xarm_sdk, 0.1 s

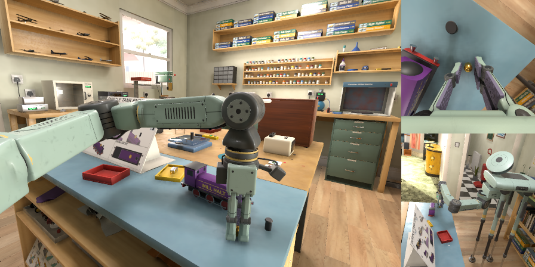R 613 -167 19, 0 0 -100, -88 -48 0, 27. Base. Camera 258 -315 294, 80 56 -20, 57 -82 2
arm.set_servo_cartesian([613.3, -167.3, 18.6, 179.9, -0.2, -61.4])
arm.set_gripper_position(191)
base.move(0.0, 0.0, 0.0)

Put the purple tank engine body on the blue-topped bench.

arm.set_servo_cartesian([613.3, -167.3, 24.6, 179.9, -0.2, -61.3])
